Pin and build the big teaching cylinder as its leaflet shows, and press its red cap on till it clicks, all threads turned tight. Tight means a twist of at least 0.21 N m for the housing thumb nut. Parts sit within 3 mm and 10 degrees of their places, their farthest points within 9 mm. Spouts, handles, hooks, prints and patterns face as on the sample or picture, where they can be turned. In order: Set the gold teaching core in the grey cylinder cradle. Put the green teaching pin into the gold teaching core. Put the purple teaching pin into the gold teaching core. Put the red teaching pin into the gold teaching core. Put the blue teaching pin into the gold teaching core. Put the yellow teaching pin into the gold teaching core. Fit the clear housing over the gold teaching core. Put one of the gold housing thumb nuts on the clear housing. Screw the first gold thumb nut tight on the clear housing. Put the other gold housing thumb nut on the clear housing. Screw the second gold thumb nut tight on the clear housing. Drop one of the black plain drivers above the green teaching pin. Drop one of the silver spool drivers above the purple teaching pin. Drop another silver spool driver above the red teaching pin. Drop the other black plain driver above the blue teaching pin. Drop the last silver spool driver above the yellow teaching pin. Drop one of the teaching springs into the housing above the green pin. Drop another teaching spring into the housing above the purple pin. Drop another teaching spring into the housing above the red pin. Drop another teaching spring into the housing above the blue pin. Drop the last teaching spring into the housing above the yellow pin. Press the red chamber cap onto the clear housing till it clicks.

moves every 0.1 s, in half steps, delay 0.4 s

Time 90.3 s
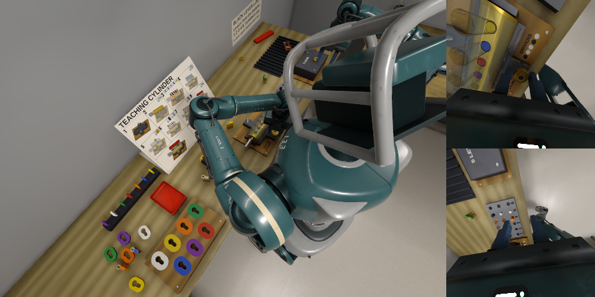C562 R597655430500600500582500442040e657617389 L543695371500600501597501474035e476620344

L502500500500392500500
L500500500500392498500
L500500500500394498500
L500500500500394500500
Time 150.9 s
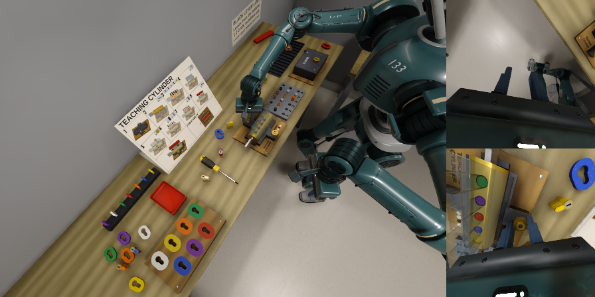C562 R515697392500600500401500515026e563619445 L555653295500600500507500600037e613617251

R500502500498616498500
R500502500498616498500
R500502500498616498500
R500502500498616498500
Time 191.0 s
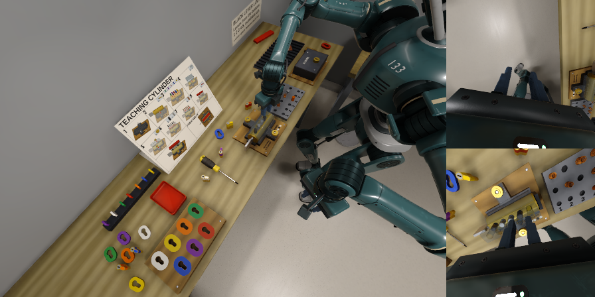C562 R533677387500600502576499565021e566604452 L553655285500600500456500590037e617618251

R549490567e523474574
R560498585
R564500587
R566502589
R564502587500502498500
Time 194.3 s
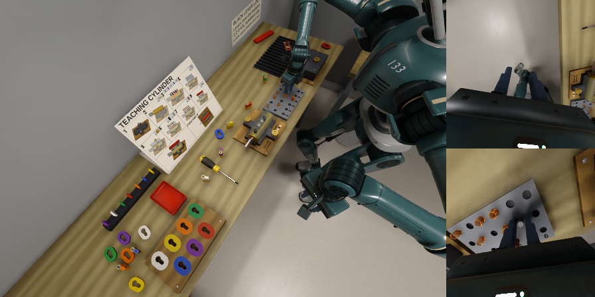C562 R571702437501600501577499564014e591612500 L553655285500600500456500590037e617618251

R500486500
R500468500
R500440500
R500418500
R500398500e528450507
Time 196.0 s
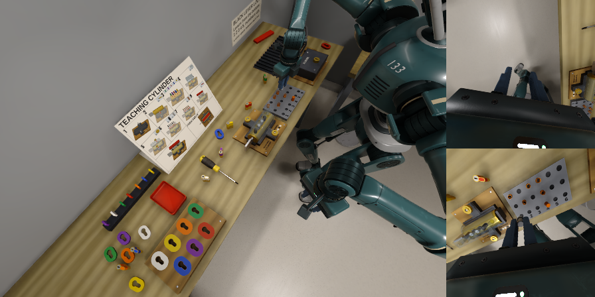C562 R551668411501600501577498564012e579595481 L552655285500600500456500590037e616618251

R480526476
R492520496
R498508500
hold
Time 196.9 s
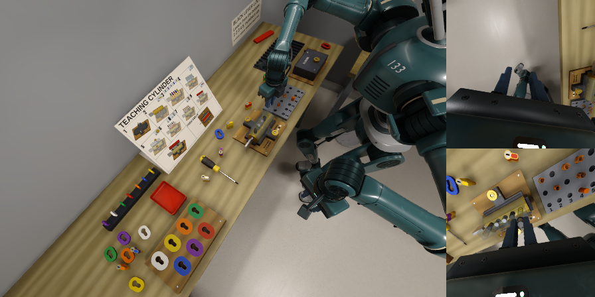C562 R537672392500600501577499564012e568599458 L553655285500600500456500590037e617618251

R500510500
R500510500
R500512500
R500512500
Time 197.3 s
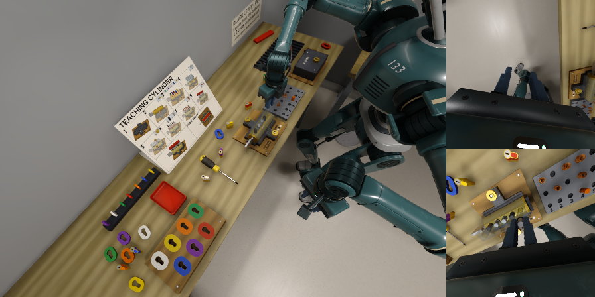C562 R537673392500600501577499564012e568600458 L553655285500600500456500590037e617618251

R500510500
R500510500
R500508500500500500510
R500504500500500500509
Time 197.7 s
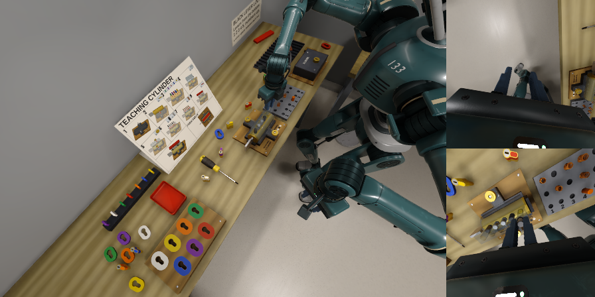C562 R537676393500600501577499564012e568601458 L553655285500600500456500590037e617618251

hold
hold
hold
hold
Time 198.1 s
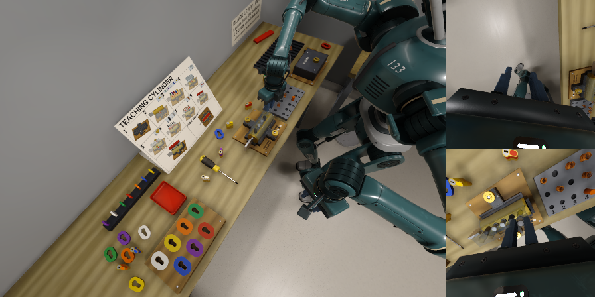C562 R537677393500600501577499564015e567602457 L553655285500600500456500590037e617618251

R502488504
R504478514
R511480542
R517492572
R520508588
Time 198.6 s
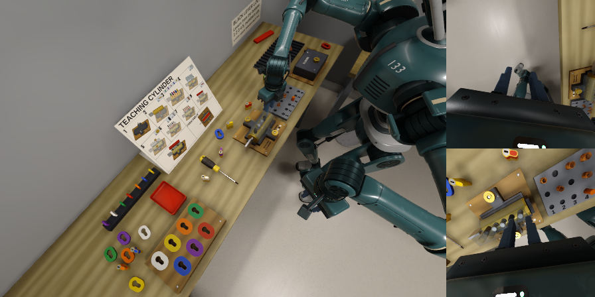C562 R537677393500600501577499564021e567602457 L553655285500600500456500590037e617618251

R520524586
R515546564
R511566540e506524526
R504578518
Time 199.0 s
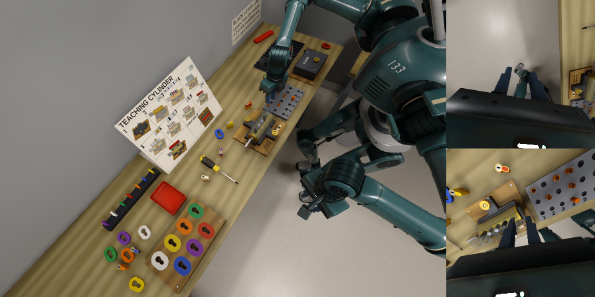C562 R540674403500600501577499564021e570600466 L552655285500600500456500590037e617618251

R500576506
R500560500
R500540498
R500520500
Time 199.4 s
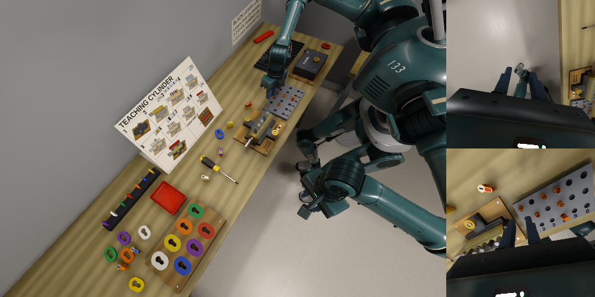C562 R543685415500600501577499564021e574603477 L553655285500600500456500590037e617619251

hold
hold
hold
R498506500
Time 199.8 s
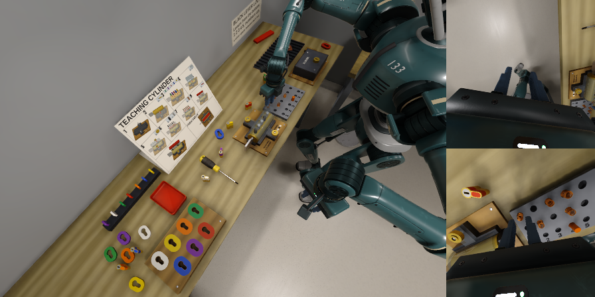C562 R543696415501600501577499564021e572609476 L553655285500600500456500590037e617619251

R498512500
R498516500
R498518500
R500516500
R500510500
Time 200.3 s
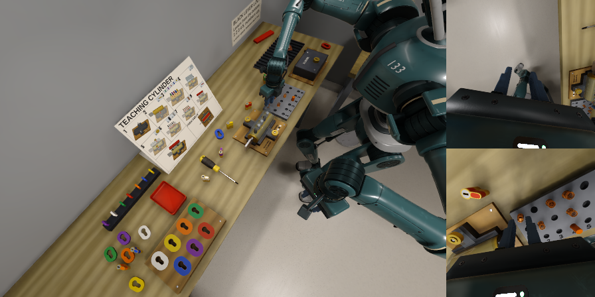C562 R543697415501600501577499564021e572610476 L553655285500600500456500590037e617619251

R500504500
hold
R502500500498500500479
hold
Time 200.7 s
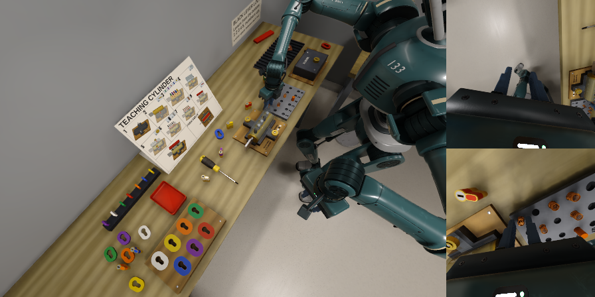C562 R542700415501600501577499564021e572612475 L552655285500600500456500590037e617619251

R500500500
hold
hold
hold
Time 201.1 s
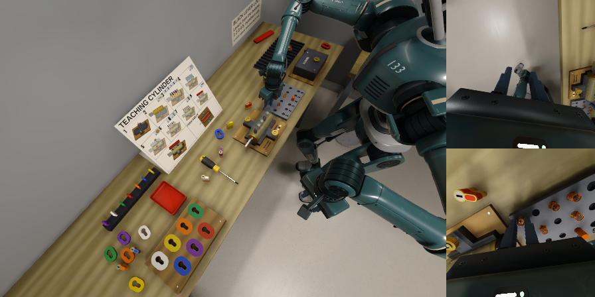C562 R543701415500600500577500564013e572612475 L552655285500600500456500590037e617619251

R500488500
R500472500
R500446500
R500426502
R500410500
R500402496e516446504
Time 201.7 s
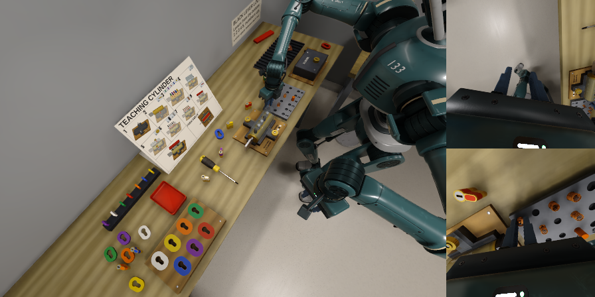C562 R543700415501600500577500564012e572612476 L552655285500600500456500590037e617619251

R492402480
R483414460
R471444435502500498500
R462476415
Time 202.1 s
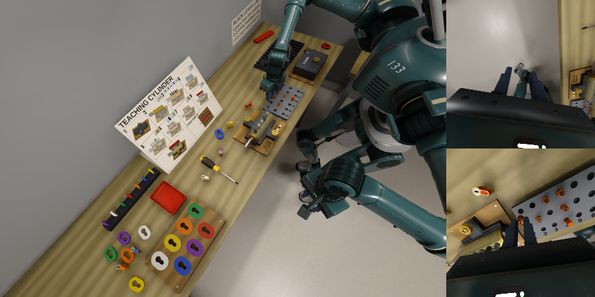C562 R542686415500600500577500564012e574605478 L553655285500600500456500590037e617619251

R458494403
R458500401
R458502401
R458502403500498502500
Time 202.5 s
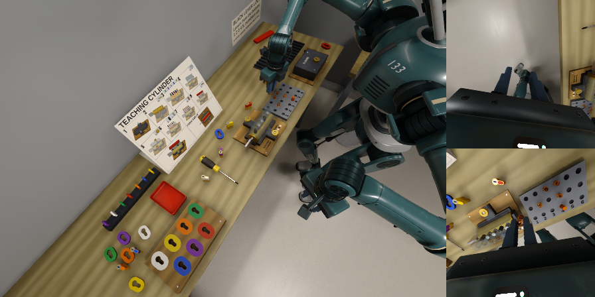C562 R539668408501600500577499564012e574597471 L553655285500600500456500590037e617619251

R458504411
R465510423
R477518450
R488524476
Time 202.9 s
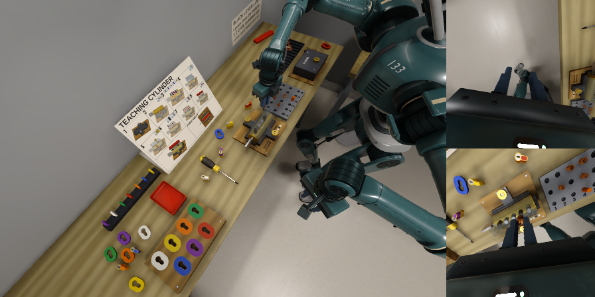C562 R531668390502600501577498564012e567599450 L553655285500600500456500590037e616619251

R494518494
hold
hold
hold
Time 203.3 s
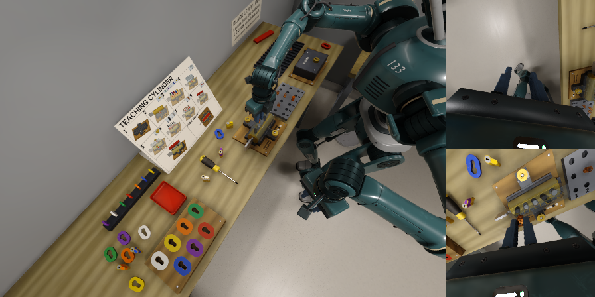C562 R523669372501600501576498565012e565605432 L552655285500600500456500590037e617619251

R498502502
R498504502
R498506502
R498508502
R500508500
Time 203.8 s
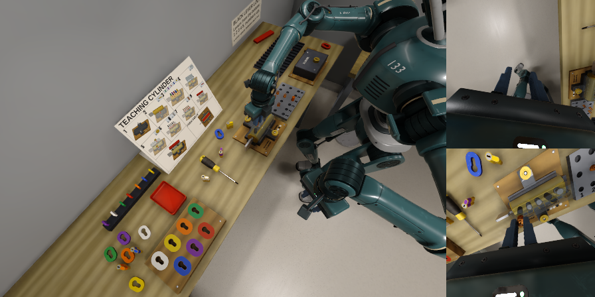C562 R522672371501600501576499565012e565606431 L553655285500600500456500590037e617619251

R500510500
R500512500
R500510500
R500510500
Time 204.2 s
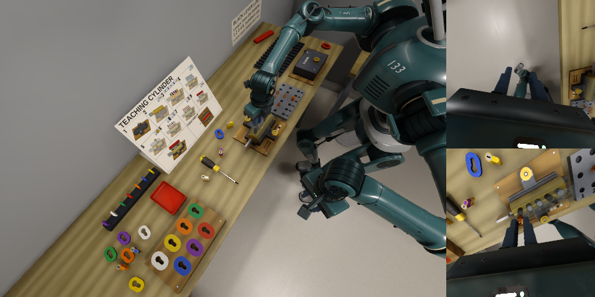C562 R522673371501600501576499565012e565607431 L553655285500600500456500590037e617619251

R500510500
R500510500
R500510500
R500508500500500500510
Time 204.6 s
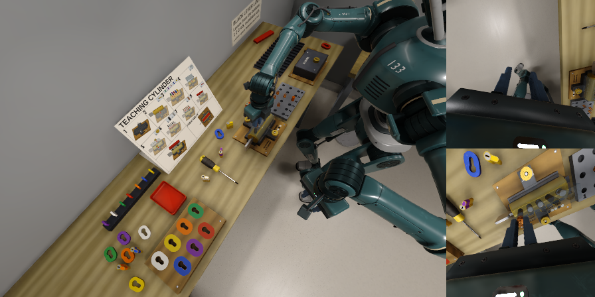C562 R522675371500600501576499565012e565608431 L552655285500600500456500590037e617619251

R500504500500500500509
hold
hold
hold
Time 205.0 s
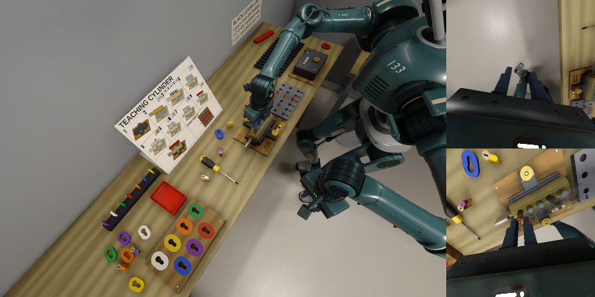C562 R522677371501600501576499565012e565609430 L553655285500600500456500590037e617619251

hold
R504488506
R512476518
R531476545
R551488573
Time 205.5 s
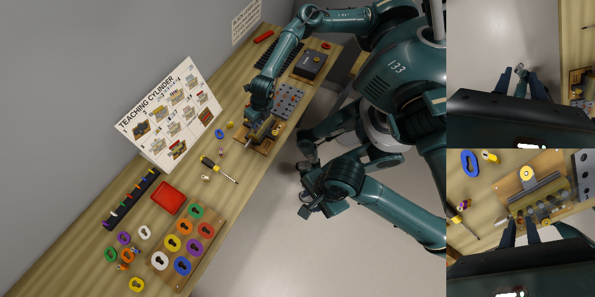C562 R522677371500600501576499565021e565609431 L553655285500600500456500590037e617619251

R564496591
R568500595500502500500
R568502595e528470603
R568502595
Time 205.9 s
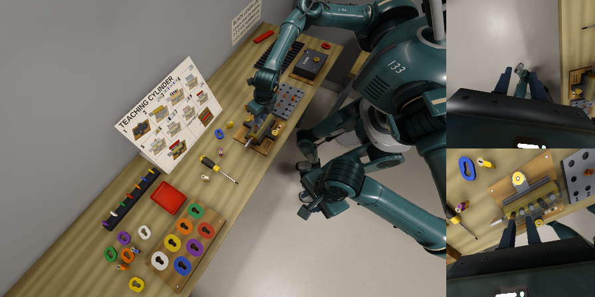C562 R527674377500600501576499565021e565605437 L553655285500600500456500590037e617619251

R568502595
R566508593
R555532577
R541558557
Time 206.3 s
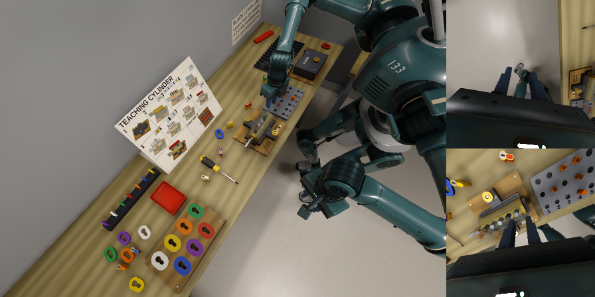C562 R541674397500600501577500564021e569599460 L552655285500600500456500590037e617618251

R523582532
R508586512
R502572502
R500550500
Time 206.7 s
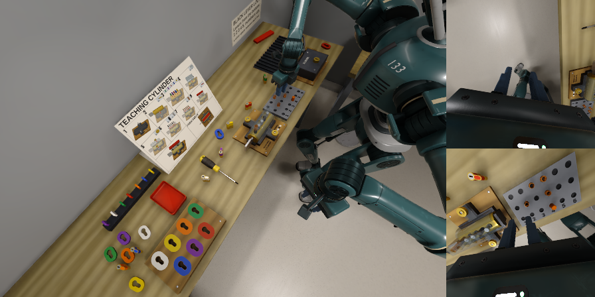C562 R554678414500600500577500564021e577597479 L553655285500600500456500590037e617618251

R498526500e494508494
hold
hold
hold
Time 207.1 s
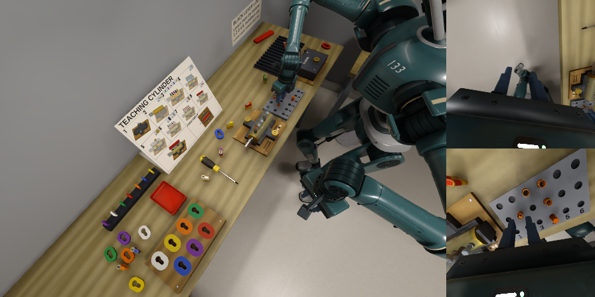C562 R556693417501600501577499564021e576605481 L552655285500600500456500590037e617618251

R500506500
R502512500
R502518500
R500520500
R500516500
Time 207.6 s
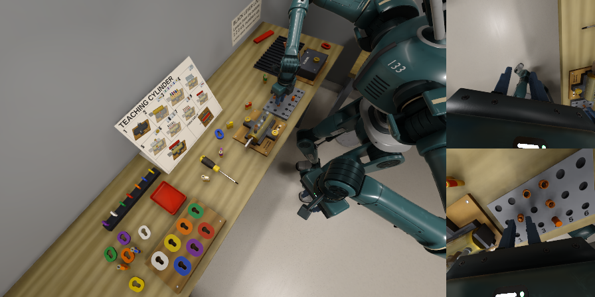C562 R556696417501600501577499564021e575607480 L553655285500600500456500590037e617618251

R500510500
hold
hold
R500500500500502500479
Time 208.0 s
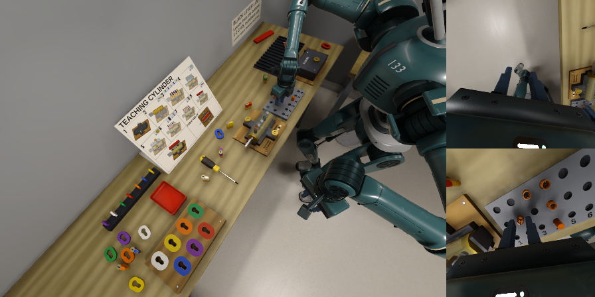C562 R556699417501600501577499564021e574608479 L553655285500600500456500590037e617618251

hold
hold
hold
hold
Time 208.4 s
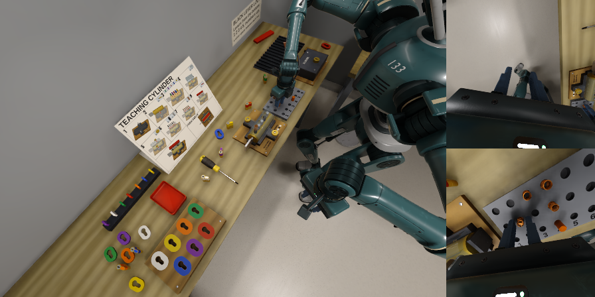C562 R556701417501600501577499564021e574609479 L553655285500600500456500590037e617618251

hold
hold
hold
R500486500
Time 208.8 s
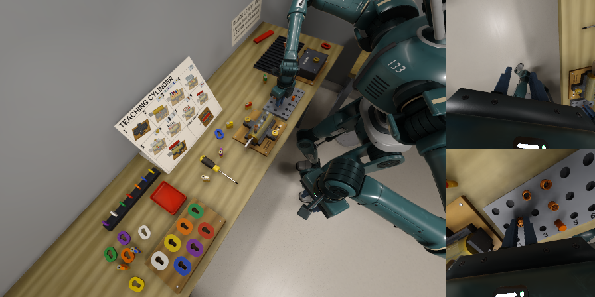C562 R556701417501600501577499564013e574609479 L553655285500600500456500590037e617618251

R500470500
R500446500
R502426500
R500406500e522448512
R498400498e522446506
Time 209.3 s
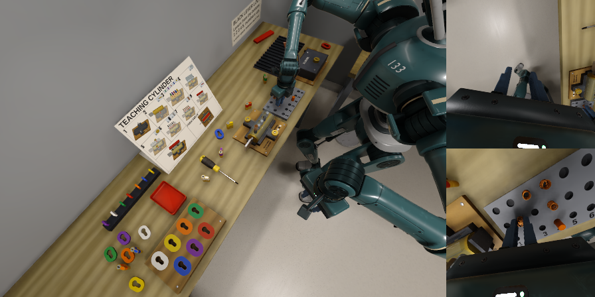C562 R556699417500600501577499564012e574609479 L552655285500600500456500590037e617618251

R488404482
R473416462500498498500
R457446437
R443476421
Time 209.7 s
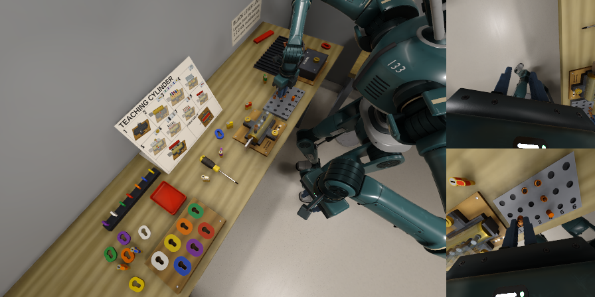C562 R556682417500600501577499563012e578601482 L553655285500600500456500590037e617618251

R438496413
R436500413
R436500411498500502500
R436502413
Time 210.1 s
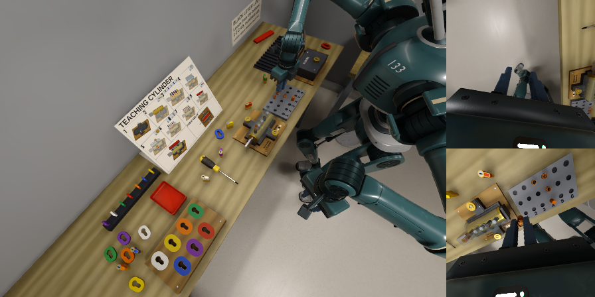C562 R549667407501600501577498564012e577593476 L553655285500600500456500590037e617618251

R440506419498498502500
R449508429
R465518455
R482524480
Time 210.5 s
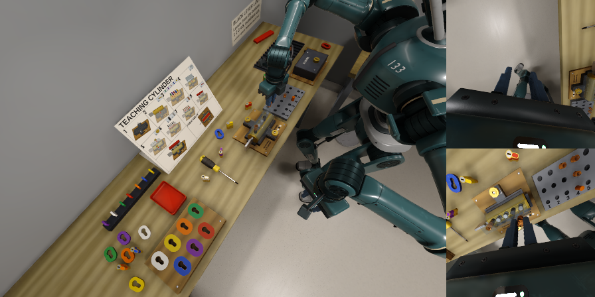C562 R535667389502600501577498564012e569596456 L553655285500600500456500590037e616618251

R492520496
hold
hold
hold
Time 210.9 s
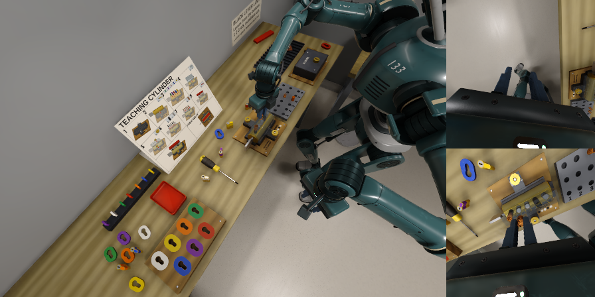C562 R527669377501600500576499565012e565602439 L552655285500600500456500590037e617618251

R500502500
R500504500
R500508500
R498510502
R500512502
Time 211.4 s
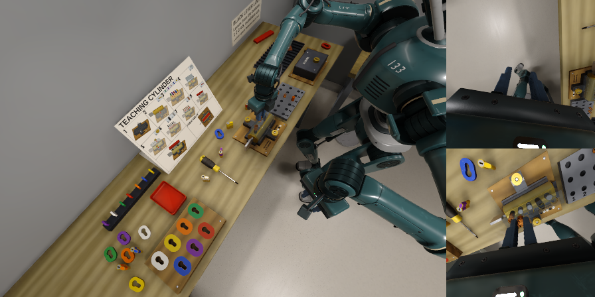C562 R526671376501600500576499565012e565603438 L553655285500600500456500590037e617618251

R500510500
R500510500
R500510500
R500512500
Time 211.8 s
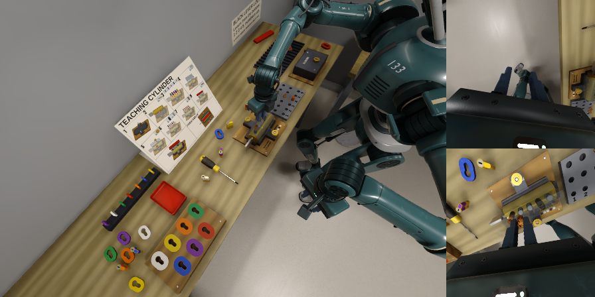C562 R525673376501600500576499565012e565604438 L553655285500600500456500590037e617618251

R500512500
R500510500
R500508500
R500506500500500500510
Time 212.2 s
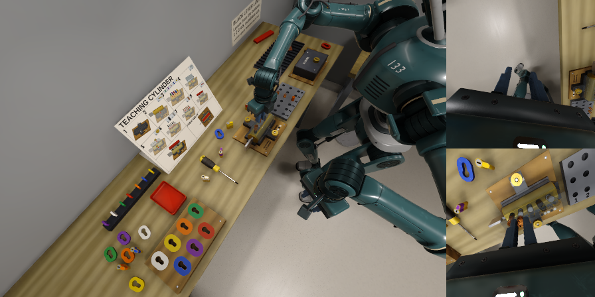C562 R525675377501600500576499565012e565605438 L553655285500600500456500590037e617618251

R500504500500500500509
hold
hold
hold
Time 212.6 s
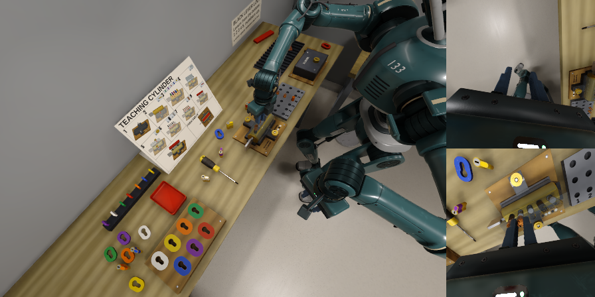C562 R525677377501600500576499565012e564606438 L553655285500600500456500590037e617618251

hold
R502488504
R506478514
R521478542
R535488571
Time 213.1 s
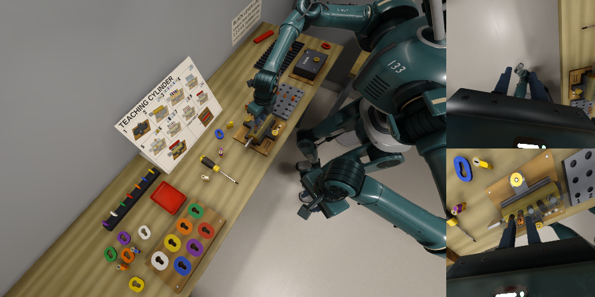C562 R525677376501600500576499565021e564606438 L553655285500600500456500590037e617618251

R542496589
R546500595502500500500e524472596
R548500593
R546498593
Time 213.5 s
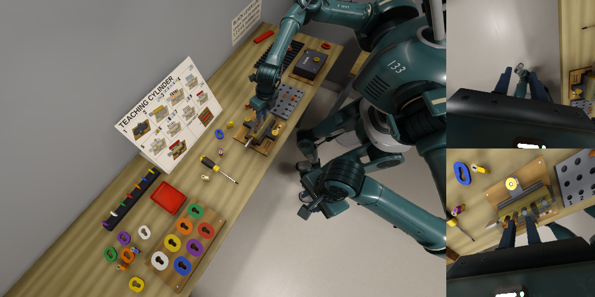C562 R527674380501600500576499565021e565604443 L552655285500600500456500590037e617618251

R546500595500502500500
R546502595
R546508593
R542518587
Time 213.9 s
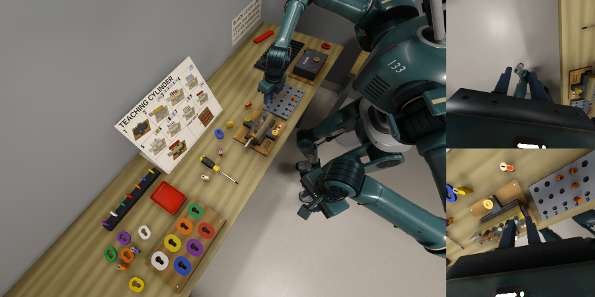C562 R537674399500600501576499565021e570598463 L552655285500600500456500590037e617618251

R531540567
R521562544e514520526
R510578522e494528502
R502578506
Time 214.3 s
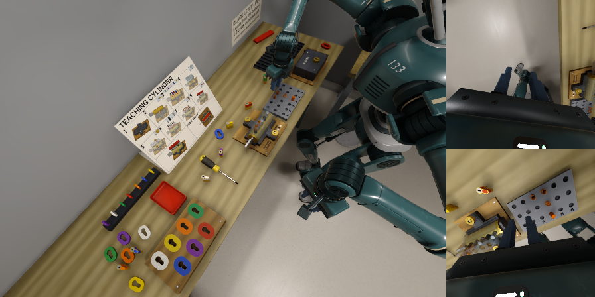C562 R548675421500600500577500564021e580597483 L553655285500600500456500590037e617618251

R498564500
R498544500
R500520500
hold
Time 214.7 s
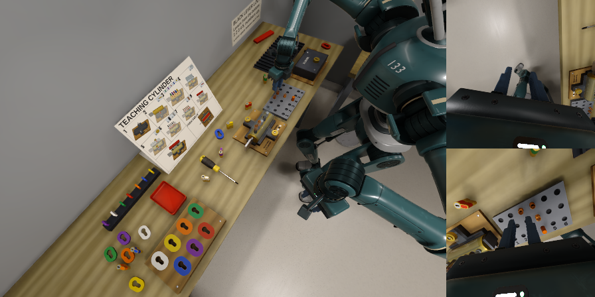C562 R552688429500600501577499564021e584602490 L553655285500600500456500590037e617619251

hold
hold
R500506500
R502514500
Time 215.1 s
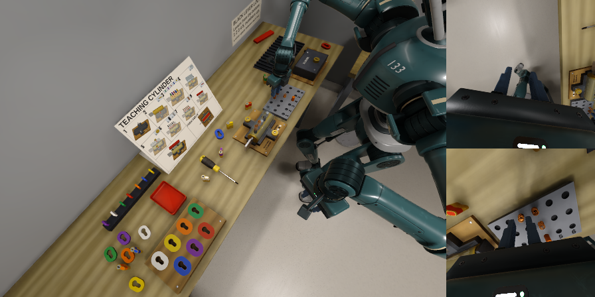C562 R552696429500600501577499564021e581607489 L552655285500600500456500590037e617619251

R502520500
R500520500
R500516500
R500510500
hold
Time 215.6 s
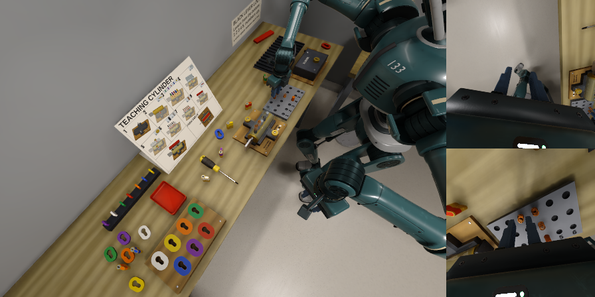C562 R552697429500600501577499564021e581608489 L553655285500600500456500590037e617619251

hold
R500500498500500498479
hold
hold
